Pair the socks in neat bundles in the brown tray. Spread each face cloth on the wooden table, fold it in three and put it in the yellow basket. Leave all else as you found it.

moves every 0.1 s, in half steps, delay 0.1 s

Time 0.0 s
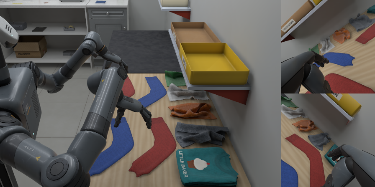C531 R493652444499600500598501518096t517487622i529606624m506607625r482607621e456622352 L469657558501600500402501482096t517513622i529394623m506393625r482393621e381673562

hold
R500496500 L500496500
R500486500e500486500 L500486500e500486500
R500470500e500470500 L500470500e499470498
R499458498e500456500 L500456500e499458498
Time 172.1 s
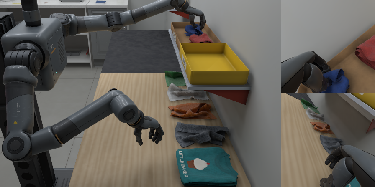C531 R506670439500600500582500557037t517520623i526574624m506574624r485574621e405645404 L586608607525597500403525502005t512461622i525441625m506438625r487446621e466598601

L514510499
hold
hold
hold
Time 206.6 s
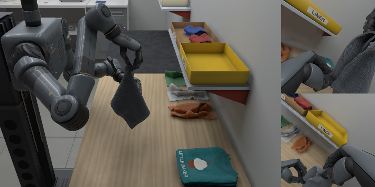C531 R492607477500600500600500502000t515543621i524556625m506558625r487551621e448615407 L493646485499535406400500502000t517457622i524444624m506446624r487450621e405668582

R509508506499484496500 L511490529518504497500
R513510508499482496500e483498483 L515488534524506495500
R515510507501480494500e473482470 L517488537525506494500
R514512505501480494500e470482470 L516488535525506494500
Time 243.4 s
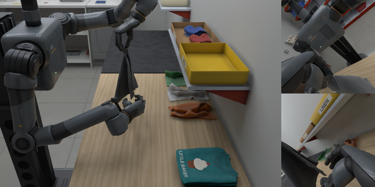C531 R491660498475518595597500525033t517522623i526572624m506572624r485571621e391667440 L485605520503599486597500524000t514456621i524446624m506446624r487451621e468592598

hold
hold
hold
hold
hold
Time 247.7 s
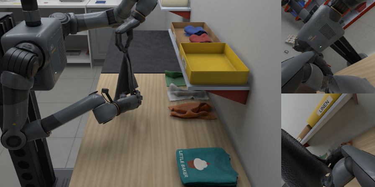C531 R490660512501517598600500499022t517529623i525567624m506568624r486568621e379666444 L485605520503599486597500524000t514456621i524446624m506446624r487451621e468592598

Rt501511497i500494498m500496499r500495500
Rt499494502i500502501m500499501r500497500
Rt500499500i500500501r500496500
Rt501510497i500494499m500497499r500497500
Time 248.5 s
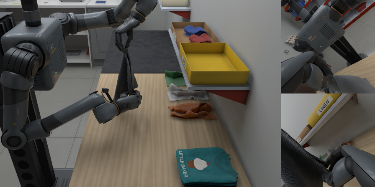C531 R490660512501517598600500499011t517535622i525562624m506563624r486562621e379666444 L485605520503599486597500524000t514456621i524446624m506446624r487451621e468592598

Rt502517494i499491497m500494498r500497500
Rt500501501i500496500m500496500r500498500
Rt500503500i500498500m500499500r500497500
Rt501514494i499490497m500497499r500497500
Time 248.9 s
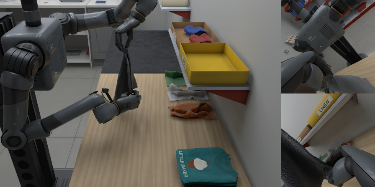C531 R490660512501517598600500499004t517539622i525559624m506560624r486559621e379666444 L485605520503599486597500524000t514456621i524446624m506446624r487451621e468592598

Rt504528486i499483493m500492497r500496500
hold
Rt504526486i499482492m500493497
Rt505527485i498481492m500492497r500498500
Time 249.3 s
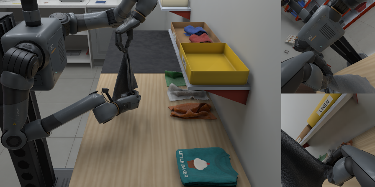C531 R490660512501517598600500498000t517544621i524557624m506557623r487555621e379666444 L485605520503599486597500524000t514456621i524446624m506446624r487451621e468592598

Rt505526486
Rt505524487i499482493
Rt504523488i499484493m500493497r500498500
Rt505525487i499482492m500492497
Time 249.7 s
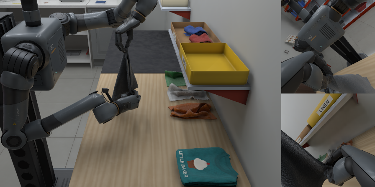C531 R490660512501517598600500499000t516544621i524556624m506556623r487553621e379666444 L485605520503599486597500524000t514456621i524446624m506446624r487451621e468592598

Rt505528485i498481491
Rm500491496
Rt506529484i498480491
hold
Rr500499500
hold
Rt506529484i498480491m500490496
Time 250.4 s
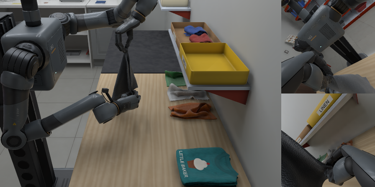C531 R490660512501517598600500499000t516544621i524556624m506556623r487552621e379666444 L485605520503599486597500524000t514456621i524446624m506446624r487451621e468592598

R498496494494500502500 L498502504500496500500
R498490484486500505500 L499504508500490500500
R496484474477498506500t506530483i498479490 L498506514500482500500
R494480467473496507500r500499500 L496508518500478500500
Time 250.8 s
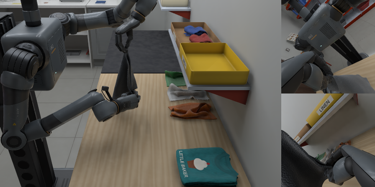C531 R490659509501524597600503499000t516544621i524556624m506556624r487552621e379666444 L485606521504599487596500529000t514456621i524446624m506446624r487451621e467592599

R494480465469496508500 L496512518501476502500
R496478464469496508500 L496512515501474502500
R495476466469494508500 L496512515501474502500
R496476471471494508500 L496512515503474500500
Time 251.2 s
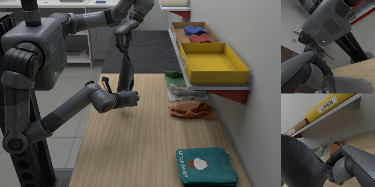C531 R488655501495548588600509501000t516544621i524556624m506556624r487551621e386665435 L484608525506599489587500549000t515456621i524446624m506446624r487451621e462594608

R494476472471494508500 L496512515503474500500
R494476475470492507500e551494475 L497512512501474502500
R495476476470492507500e553516538 L497514512501474502500
R496476481470490507500e557530592 L495514511501474502500
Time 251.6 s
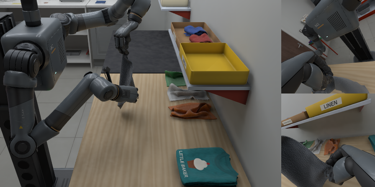C531 R487650494487565575599515503000t516545621i524556624m506556624r487551621e397665433 L483611528507599491576500565000t515456621i524446624m506446624r487451621e457594615

R494474485473490507500e561520587 L497514512502474503500
R492474486473490507500e565504545 L498514511502472503500
R493476483472490506500e566494506 L497516507502472506500
R494476482472488506500e566486482 L496516505500472507500e476494525
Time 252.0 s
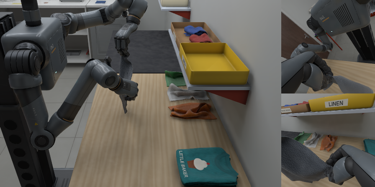C531 R485645490479578560598521507000t516545621i524556624m506556624r487551621e410667444 L482615530506600494562501579000t515455621i524446624m506446624r487451621e453594620

R493474483475488506500e563476461 L497516507500472507500
R492472486475488506500e561466448 L496516508501472509500
R492472489474488504500e562460445 L496518508500472510500
R493474490475488503500e558448430 L499518508498472511500
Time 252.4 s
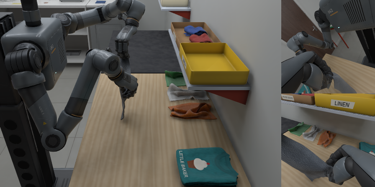C531 R484641487473586544596526510000t516545621i524556624m506556624r487551621e420663437 L482618531501600495546503589000t515455621i524446624m506446624r487451621e449593624

R493472490475486503500e555434416 L499518508498470514500
R492472489476486505500e553422417 L497518507498470514500
R491472491476488505500e548420430 L496518505495472514500
R490470493478488504500t506528484e545418443 L496520505493472515500
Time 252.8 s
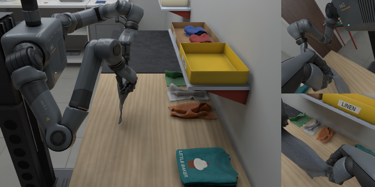C531 R482635484466591522594531515000t516546621i524556624m506556624r487551621e434645418 L481622533492599492523510597000t515455621i524446624m506446625r487451621e442594629

R491470494478486504500e542416452 L497520507493472515500
R492472496478486504500e539416462 L497522507493472515500
R493476497482488503500e530432476 L498516504493478510500
R494482499488492501500e519454486 L500512503495484506500
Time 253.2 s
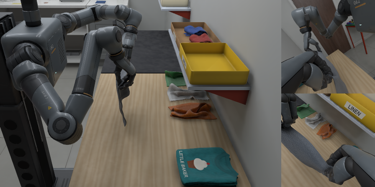C531 R480629482463593504592536518000t516546621i524556624m506556624r487551621e442628409 L480626534484597484503516599000t515455621i524446624m506446625r487451621e436594633

R496490498e508480494 L498506501498492504500
Re502494499
hold
hold
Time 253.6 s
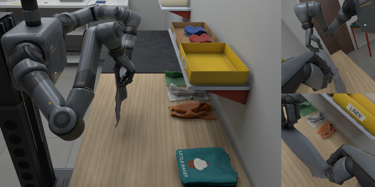C531 R479627482463593501591536519000t516546621i524556624m506556624r487551621e443625409 L480627534483597483499517598000t515455621i524446624m506446625r487451621e434594633

hold
hold
hold
R497510500500498500500e493498493 L497510500
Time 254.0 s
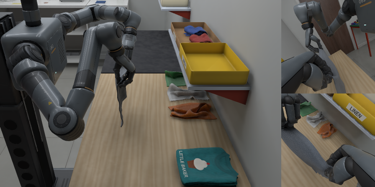C531 R479627482463593502591536519000t516546621i524556624m506556624r487551621e443626409 L480627534483597483499517598000t515455621i524446624m506446625r487451621e434594633

R497520500500496503500e488490484 L496520498503498500500
R496532501501494504500e481486477 L494532499504498499500
R497540500501494504500e476486473 L494540499504500499500
R497544500502494503500e473484473 L496544498
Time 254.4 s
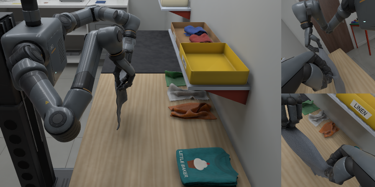C531 R479634482460592500589539523000t516546621i524556624m506556624r487551621e440623404 L479634533483597485498515599000t515455621i524446624m506446625r487451621e434595633

R500544500501496502500e476480473 L499544498503500500500
R504546499501498502500e481478477 L504546499
R512546499e486490488 L513546501500500497500
R523546498 L521546502
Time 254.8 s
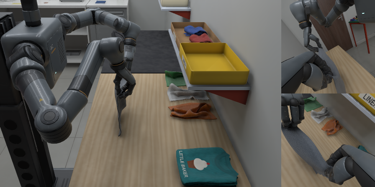C531 R479642482459591500588539525000t516546621i524556624m506556624r487551621e436620401 L480642533483598486499514599000t515455621i524446624m506446625r487451621e435598633

R530546500 L528544502502500496500
R534546500 L532544499501500494500
R533542498 L532542499
R533542498 L534542500499500496500
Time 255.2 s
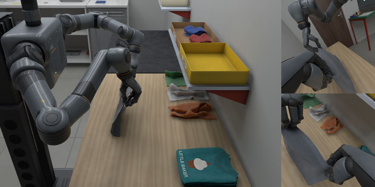C531 R486653482459591500588540525000t516546621i524556624m506556624r487551621e436623402 L487653533485598486499514599000t515455621i524446624m506446625r487451621e438605630

R534540500 L534540500501500494500
R537538500 L534540500501498494500
R539538499 L537540500499498496500
R540540498 L540538501499500496500
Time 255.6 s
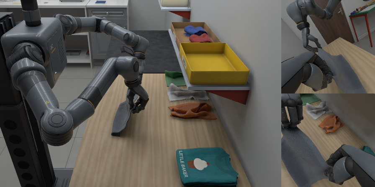C531 R494662482459591500588540525000t516546621i524556624m506556624r487551621e438626404 L495662533489598486499514599000t515455621i524446624m506446625r487451621e442610627

R542538499e510522520 L540538501
R540536498e511524522 L540536501501500494500
R539536499 L539536499
R539534499 L539534499501498494500
